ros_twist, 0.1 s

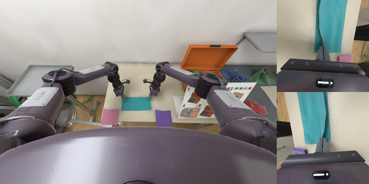R 462 -92 27, -35 27 -90, 93 -1 -37, 2. L 460 120 24, -36 -26 -89, -93 1 37, 2. Base. Head 0 60. Camera 124 0 727, 49 0 -87, 0 -100 0

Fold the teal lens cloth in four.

right_twist: {linear: {x: -0.002, y: 0.000, z: 0.019}, angular: {x: 0.00, y: 0.00, z: 0.00}}
right_gripper: {position: 0.017}
left_twist: {linear: {x: -0.001, y: 0.000, z: 0.021}, angular: {x: 0.00, y: 0.00, z: 0.09}}
left_gripper: {position: 0.017}
cmd_vel: {linear: {x: 0.000, y: 0.000}, angular: {z: 0.00}}
head: {pan: 0.00, tilt: 0.00}
